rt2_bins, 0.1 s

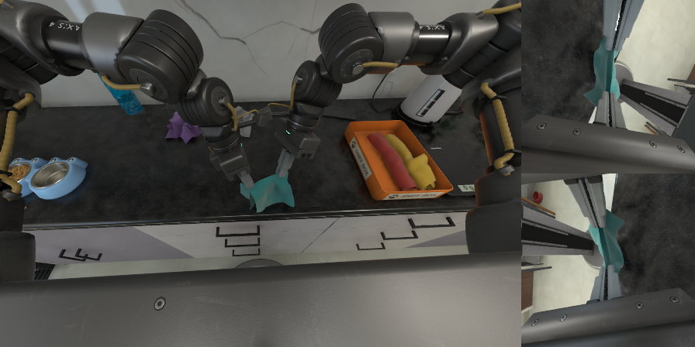R 376 -73 148, -35 28 -90, 91 34 -25, 3. L 346 14 149, -20 -29 -94, -95 -19 26, 2. Base. Head -3 56. Camera 121 -4 521, 56 -3 -83, -5 -100 0

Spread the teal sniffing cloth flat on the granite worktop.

0 117 127 127 125 132 119 242 120 129 127 126 132 120 255 128 128 128 128 128
